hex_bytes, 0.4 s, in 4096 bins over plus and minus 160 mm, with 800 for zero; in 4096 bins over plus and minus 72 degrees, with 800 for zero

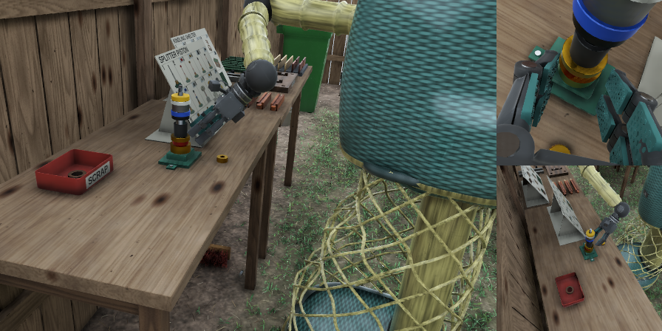R -113 414 1168, -71 71 -1, -1 0 100, 51. Base. Camera 1304, 2 40 92, 100 -6 0

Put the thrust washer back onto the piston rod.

5898197AD80351E7FD89C800800800
